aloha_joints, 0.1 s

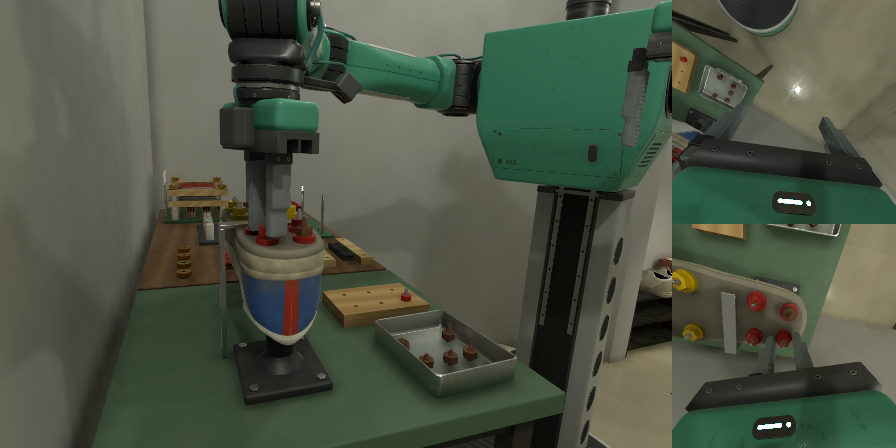R joints 93 10 -95 55 -86 87 -133, 754 -57 193, 1 1 -100, 6 100 1, 25. L joints 116 57 -103 121 106 -90 63, 473 253 295, -1 0 -100, 0 100 0, 110. Torso joints 640. Camera 1001 299 286, -68 -70 -21, -72 69 4
[2.020, 0.987, -1.798, 2.118, 1.858, -1.577, 1.103, 1.00, 1.616, 0.182, -1.656, 0.954, -1.493, 1.517, -2.313, 0.23, 0.640]

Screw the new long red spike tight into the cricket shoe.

[2.020, 0.987, -1.798, 2.117, 1.859, -1.577, 1.103, 1.00, 1.626, 0.180, -1.677, 0.954, -1.477, 1.509, -2.594, 0.23, 0.640]
